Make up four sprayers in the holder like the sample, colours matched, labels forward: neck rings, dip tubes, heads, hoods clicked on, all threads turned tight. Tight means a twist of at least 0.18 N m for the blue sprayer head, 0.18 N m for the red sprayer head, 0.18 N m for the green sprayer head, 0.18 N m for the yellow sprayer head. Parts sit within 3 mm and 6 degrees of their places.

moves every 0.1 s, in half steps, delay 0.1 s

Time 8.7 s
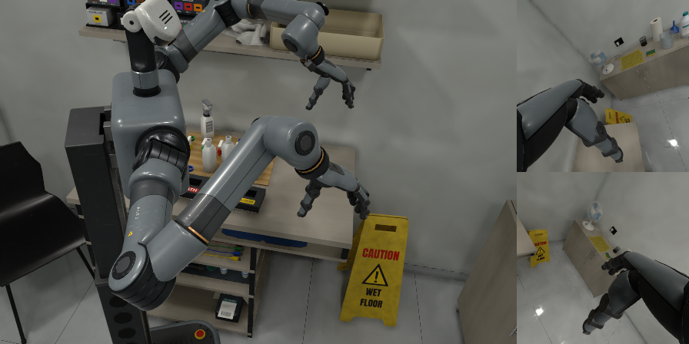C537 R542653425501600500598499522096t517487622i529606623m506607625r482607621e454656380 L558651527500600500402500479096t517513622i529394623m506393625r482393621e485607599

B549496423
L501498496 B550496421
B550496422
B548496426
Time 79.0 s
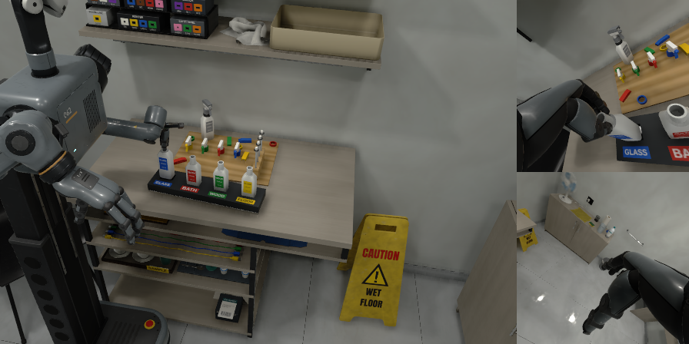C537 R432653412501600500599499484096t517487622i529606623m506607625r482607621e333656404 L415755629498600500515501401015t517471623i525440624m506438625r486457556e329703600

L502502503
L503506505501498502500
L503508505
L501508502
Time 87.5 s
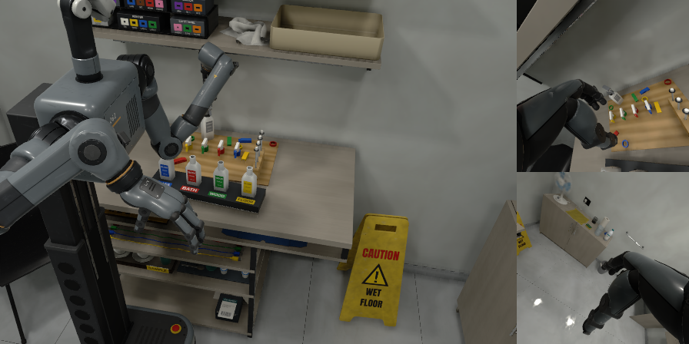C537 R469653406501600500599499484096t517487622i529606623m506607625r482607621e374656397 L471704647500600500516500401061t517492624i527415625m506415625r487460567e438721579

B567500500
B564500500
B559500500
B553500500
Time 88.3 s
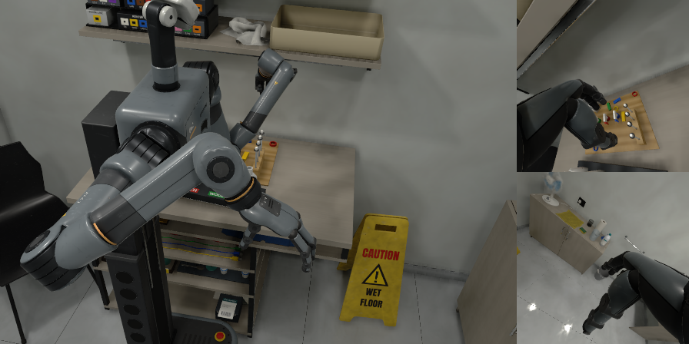C537 R514654398501600500599499484096t517487622i529606623m506607625r482607621e415656390 L516704639500600500516500401061t517492624i527415625m506415625r487460567e479721572

hold
hold
hold
hold
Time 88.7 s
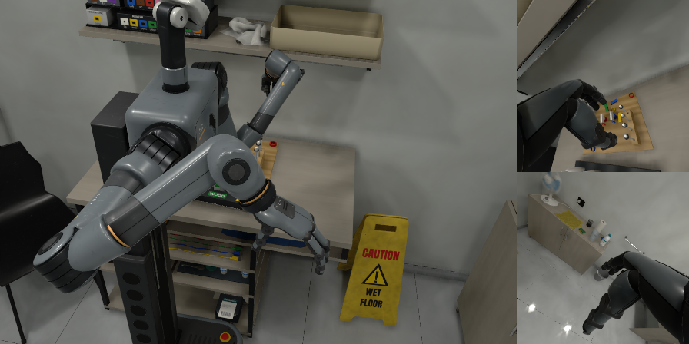C537 R517653398501600500599499484096t517487622i529606623m506607625r482607621e419656389 L520704639500600500516500401061t517492624i527415625m506415625r487460567e483721571

hold
hold
hold
hold
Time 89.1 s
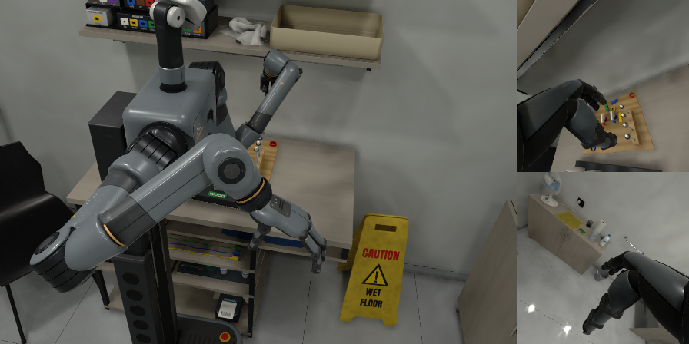C537 R518653398501600500599499484096t517487622i529606623m506607625r482607621e419656389 L520704639500600500516500401061t517492624i527415625m506415625r487460567e483721571

hold
hold
hold
R503508500e500506500 L503508500e500506500
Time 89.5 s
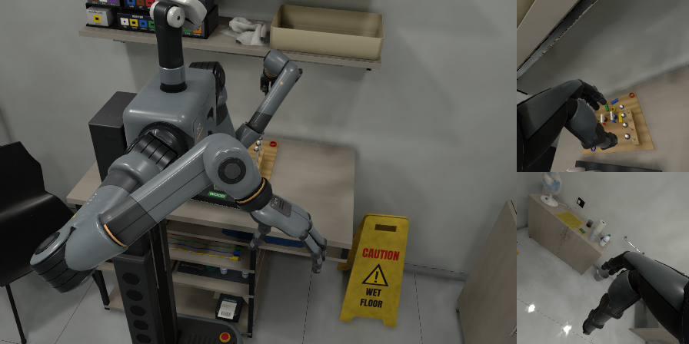C537 R517653398501600500599499484096t517487622i529606623m506607625r482607621e419656389 L519704639500600500516500401061t517492624i527415625m506415625r487460567e483721571

R503518500e500516500 L503518500e500516500
R500528500e500528500 L500528500e500528500
R497536500e500536500 L497534500e500536500
R497544500e498542501 L497544500e498542497
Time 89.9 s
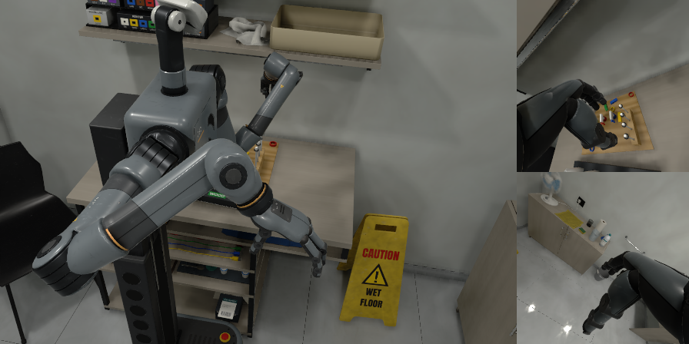C537 R518657398501600500599499484096t517487622i529606623m506607625r482607621e419659389 L520708639500600500516500401061t517492624i527415625m506415625r487460567e483725571

R500552500e498548501 L500552500e494544495
R502550499e498546501 L502550499e494544495
R502544499e500542500 L502544499e499542498
R500540500e500542500 L500540500e503542500
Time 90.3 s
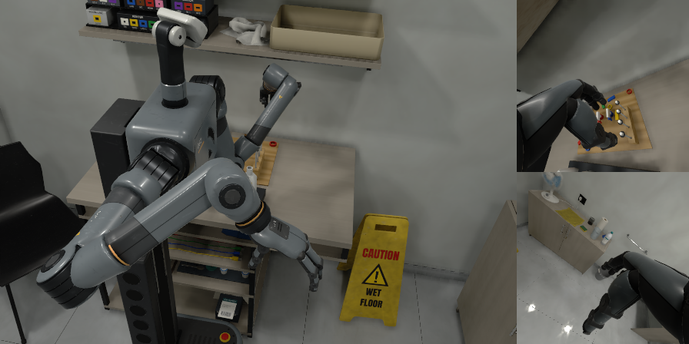C537 R518669398501600500599499484096t517487622i529606623m506607625r482607621e418671390 L520719639500600500516500401061t517492624i527415625m506415625r487460567e482736570

R498540501e500542500 L498542501e501542502
R498542501e500542500 L498542501e500542500
R500540500e502542499 L500540500e501542502
R500542500e502542499 L500540500e501542502
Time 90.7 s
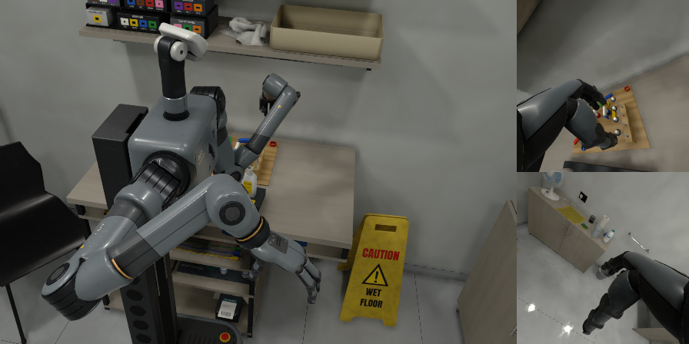C537 R517678398501600500599499484096t517487622i529606623m506607625r482607621e418680390 L519728639500600500516500401061t517492624i527415625m506415625r487460567e482745570

R500544500e500542500 L501542502e500542500
R500542500e500542500 L500542500e500540500
R500540500e500540500 L500542500e500542500
R500538500e502540499 L500538500e502542503
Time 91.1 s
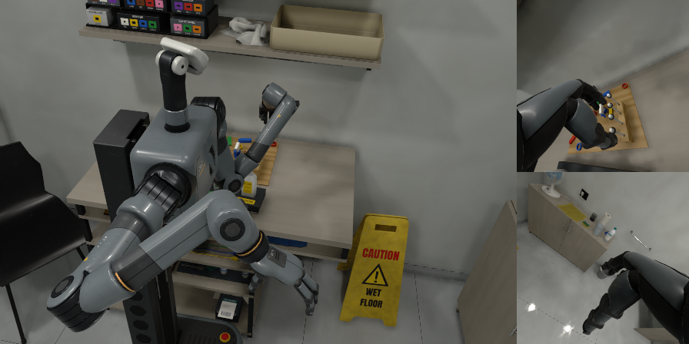C537 R518686398501600500599499484096t517487622i529606623m506607625r482607621e418687390 L520736639500600500516500401061t517492624i527415625m506415625r487460567e482752570

R500542500e500542500 L500542500e500542500
R500542500e500542500 L500542500e499542498
R500542500e500542500 L500540500e500542500
R500540500e500540500 L500540500e501542502
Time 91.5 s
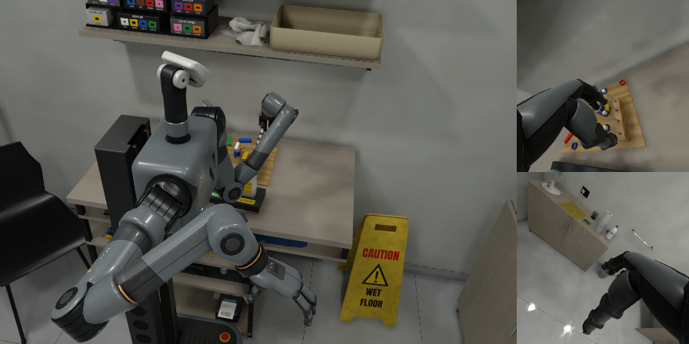C537 R518695398501600500599499484096t517487622i529606623m506607625r482607621e418696390 L520745639500600500516500401061t517492624i527415625m506415625r487460567e482761570

R500540500e500542500 L500542500e500542500
R500540500e500542500 L500540500e500542500
R500540500e500542500 L500540500e501540502
R500536500e502538499 L500536500e505540504
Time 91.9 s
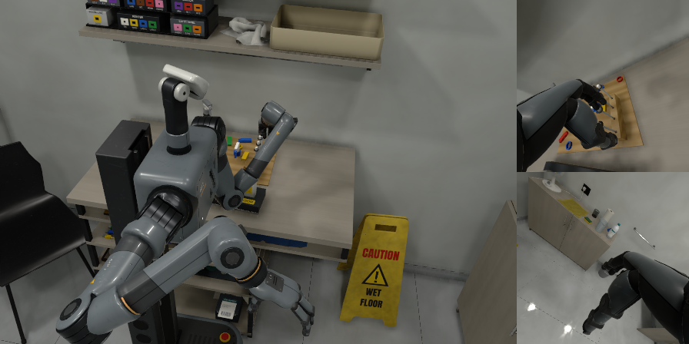C537 R518703398501600500599499484096t517487622i529606623m506607625r482607621e418705390 L520754639500600500516500401061t517492624i527415625m506415625r487460567e482770570

R500526500e505534496 L500528500e509538509
R498516501e503522498 L500516500e507524507
hold
hold
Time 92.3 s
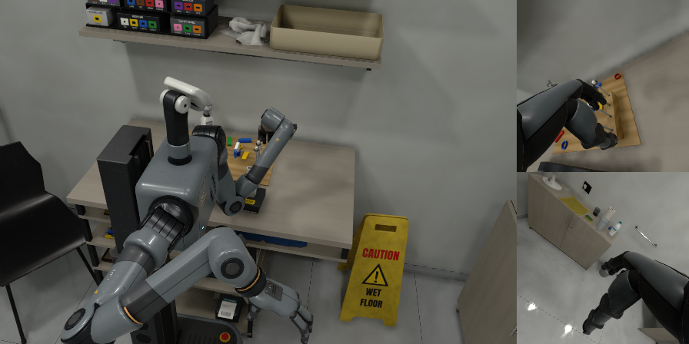C537 R517709398501600500599499484096t517487622i529606623m506607625r482607621e419712389 L520760639500600500516500401061t517492624i527415625m506415625r487460567e483778571

hold
R500502500
hold
L501496502
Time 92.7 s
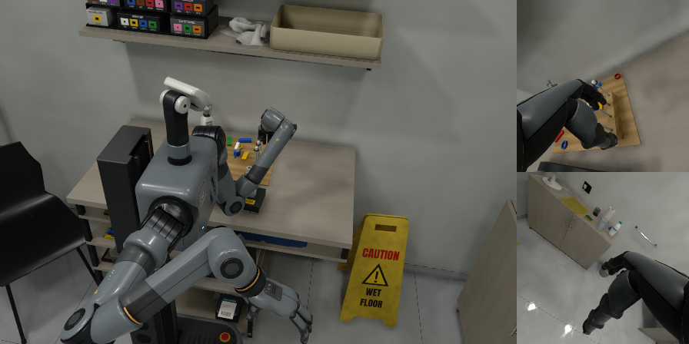C537 R517709398501600500599499484096t517487622i529606623m506607625r482607621e419712389 L520760639500600500516500401061t517492624i527415625m506415625r487460567e483778571

L505472506500502500500e544488496
L509448516500508500500e580474502
L524438537500518500500e587464529
L534442562498528501500e579458552
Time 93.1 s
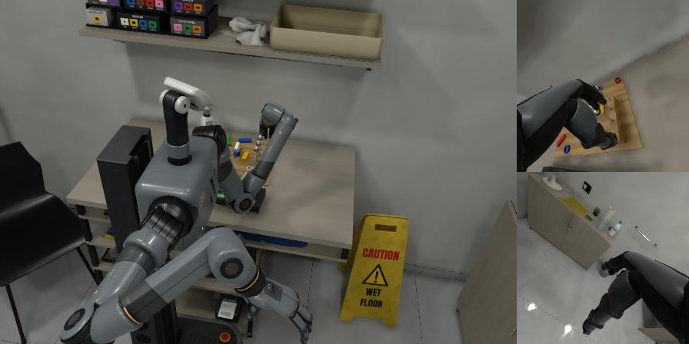C537 R517710398501600500599499484096t517487622i529606623m506607625r482607621e419712389 L521753641500600500512500401061t517492624i527415625m506415625r487460567e492775571

L535454576497534500500e577450546
L530470582497536500500e577444531
L524480584497536500500e570442529
L518486580497536500500e559442534
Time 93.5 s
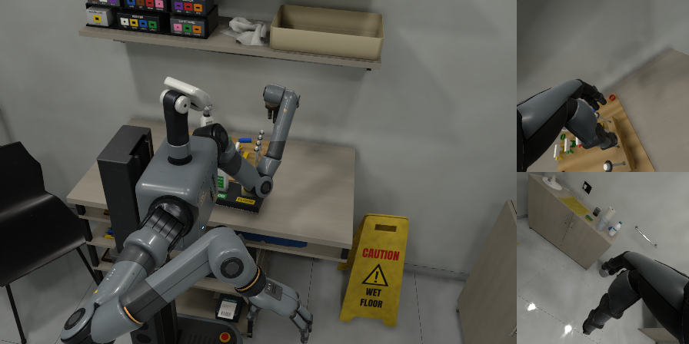C537 R517709398501600500599499484096t517487622i529606623m506607625r482607621e419712389 L528744657500600497487497401061t517492624i527415625m506415625r487460567e509764581

L514492578497538500500e540446542
L511498581497538500500e518456556
L507502579498538501500
L504508574498536501500
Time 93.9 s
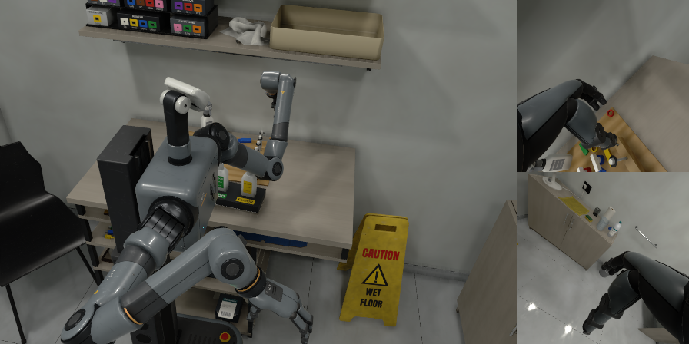C537 R517710398501600500599499484096t517487622i529606623m506607625r482607621e419712389 L531742674498600494460494408061t517492624i527415625m506415625r487460567e518752591

L503512569500536500500
L502518565500536500500
L500524559500538500500
L498532556502538499500
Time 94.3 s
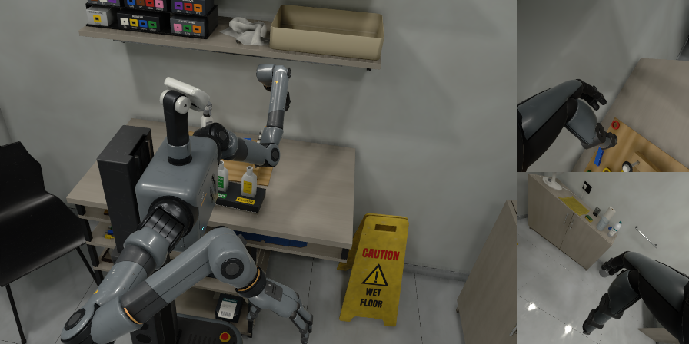C537 R517710398501600500599499484096t517487622i529606623m506607625r482607621e419712389 L532745689495600493437492423061t517492624i527415625m506415625r487460567e516746603

L495540551502536499500
L494546543503536498500
L494554539505536496500
L493562535504536495500
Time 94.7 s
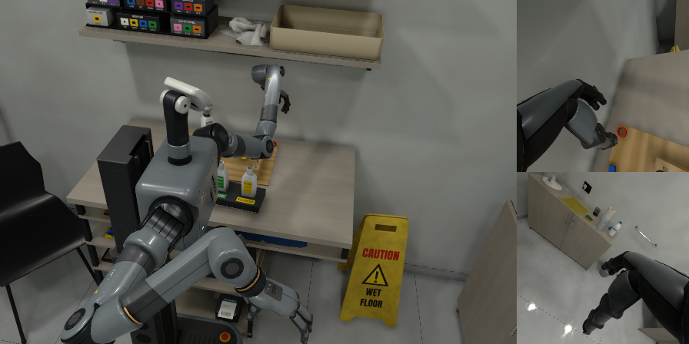C537 R517710398501600500599499484096t517487622i529606623m506607625r482607621e419712389 L531755700495600496416494446061t517492624i527415625m506415625r487460567e508743613

L491570529504536495500
L491580526504536495500
L491594521503534493500
L490602517503530493500
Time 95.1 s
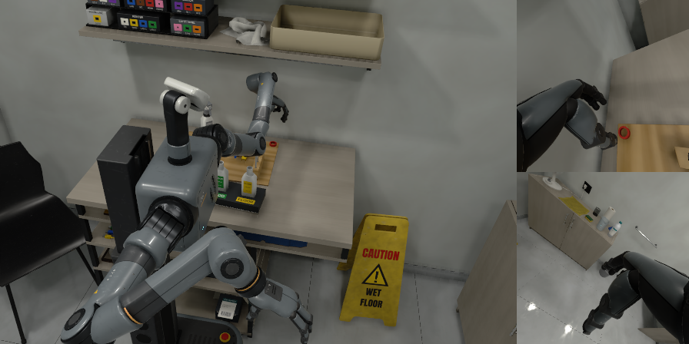C537 R517710398501600500599499484096t517487622i529606623m506607625r482607621e419712389 L529773706498600499405498470061t517492624i527415625m506415625r487460567e501744618

L492604513504524495500
L494598509502516496500
L497578502500508497500
L497554500502504499500
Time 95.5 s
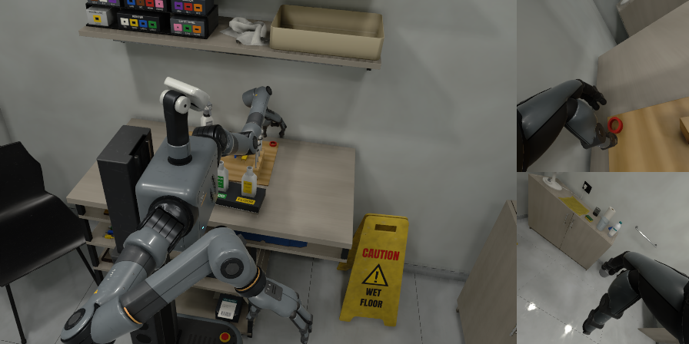C537 R517709398501600500599499484096t517487622i529606623m506607625r482607621e419712389 L528791708501600500402501482061t517492624i527415625m506415625r487460567e495746621

L500528500
hold
hold
hold
L500506500t500496500i500503500m500504500
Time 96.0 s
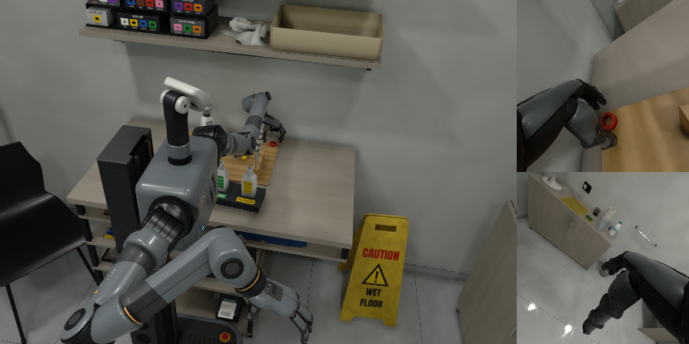C537 R517710398501600500599499484096t517487622i529606623m506607625r482607621e419712389 L528797708501600500401502484061t517492624i527415625m506415625r487460567e493746621

L501514502t500495500i500505500m500505500
L501520502t500495500m500505500
L501520502t500496500i500505500m500505500
L501516502t500496500i500505500m500505500
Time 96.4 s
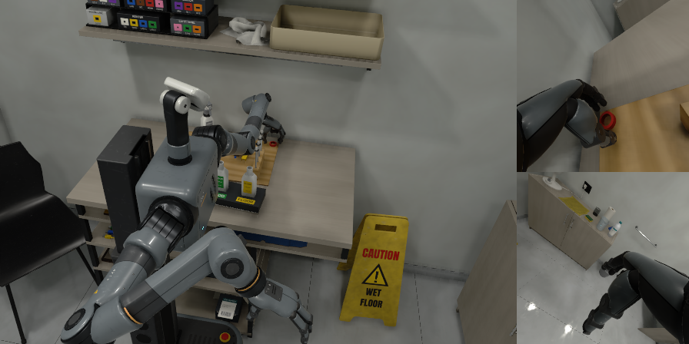C537 R517710398501600500599499484096t517487622i529606623m506607625r482607621e419712389 L528799709501600500401501484052t517488624i527419625m506419625r487460567e493746622

L500508500t500496500i500505500m500505500
L500504500t500496500i500505500m500505500
Lt500496500i500505500m500505500
Lt500496500i500505500m500505500
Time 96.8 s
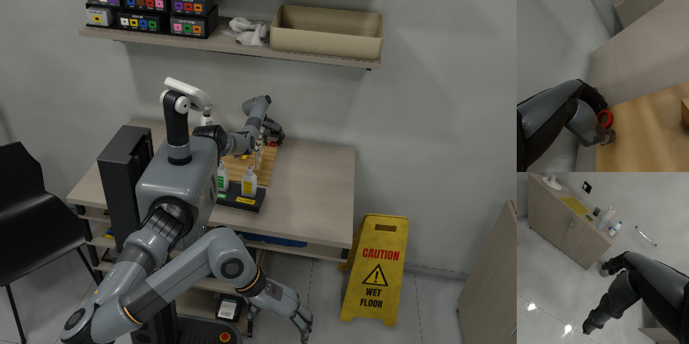C537 R517710398501600500599499484096t517487622i529606623m506607625r482607621e419712389 L528802709501600500401501484043t517484624i526425625m506425625r487460567e492746622

Lt500496500i500505500m500506500
Lt500495500i500505500m500506500
Lt500495500i500505500m500506500
Lt500495500i500505500m500506500
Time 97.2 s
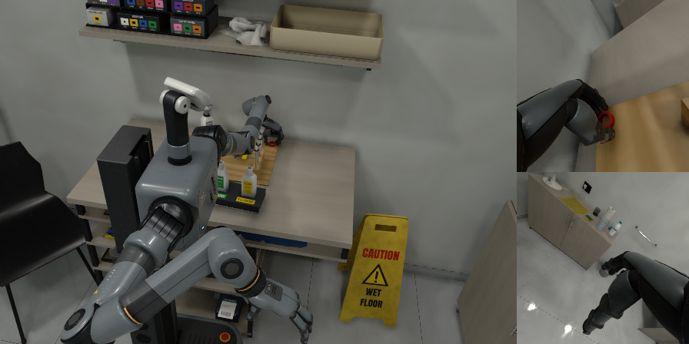C537 R517710398501600500599499484096t517487622i529606623m506607625r482607621e419712389 L528801709501600500401501484033t517481624i526431625m506432625r487460567e492746622

Lt500499500i500505500m500500499
Lt500496500i500501500m500503499
Lt501490498i500503499m500505498r500500498
Lt501485497i500505498m500507498r500500497
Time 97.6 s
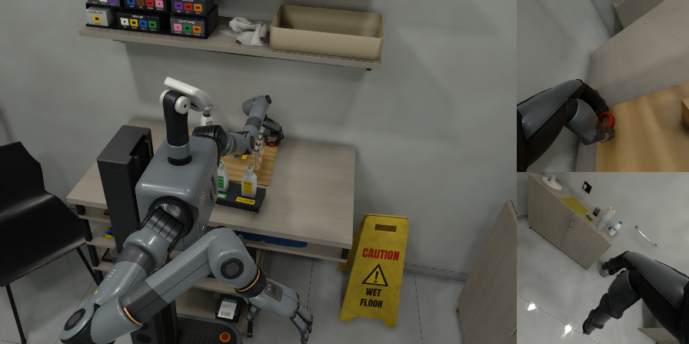C537 R517710398501600500599499484096t517487622i529606623m506607625r482607621e419712389 L528801709501600500401501484031t517481624i525434625m506433625r487460567e492746622

Lt501484496i500506498m500507497
Lt501484497i499507498m500509497r500500497
Lt501487498i500506499m500508498r500500497
Lt501489498i500505499m500507498
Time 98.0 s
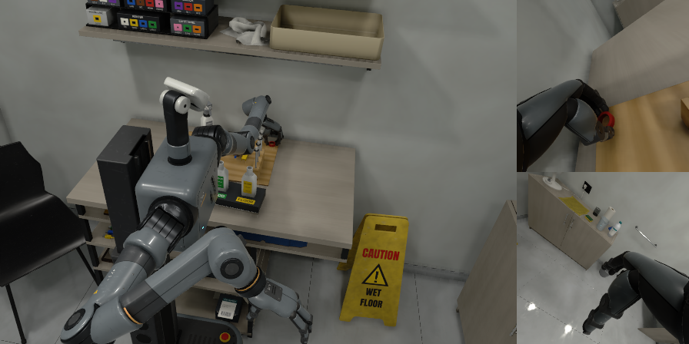C537 R517710398501600500599499484096t517487622i529606623m506607625r482607621e419712389 L528802709501600500401501484028t517479624i525434624m506434625r487460563e492746622

Lr500500497
hold
Lr500500497
hold
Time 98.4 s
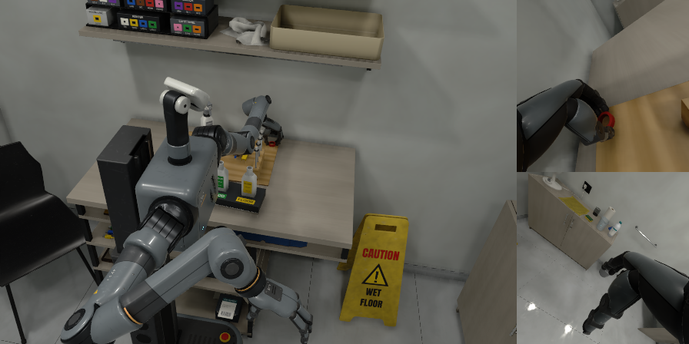C537 R517710398501600500599499484096t517487622i529606623m506607625r482607621e419712389 L528802709501600500401501484029t517479624i525434625m506434625r487460559e492746622

hold
L505476496499504498500r500499499
L511448492499508498500
L528428477500518500500
L545422463500530500500r500499499
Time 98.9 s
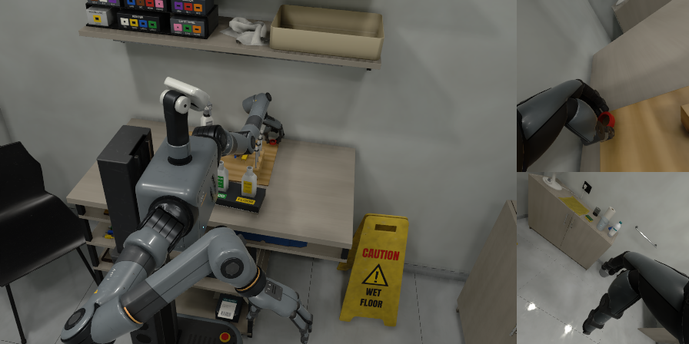C537 R517709398501600500599499484096t517487622i529606623m506607625r482607621e419712389 L530795707502600500401502488029t517480624i525434625m506434625r487459558e495745621

L553422454500536500500
L555426450499538498500t501486497m500508497r500499499
L557432449497538500500t501485497i500506498
L558434446497538500500t501484497
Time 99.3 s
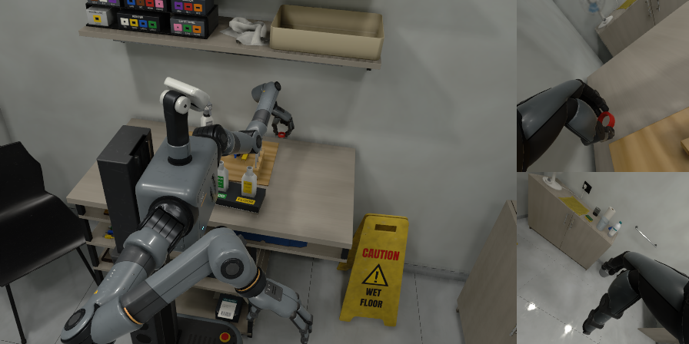C537 R517710398501600500599499484096t517487622i529606623m506607625r482607621e419712389 L540780699502600500401502511029t517479624i525434625m506434625r487458557e500743620

L558438441497538500500
L559442435497538500500m500509497e541472488
L560446430496538501500
L560448430496536501500e519488492
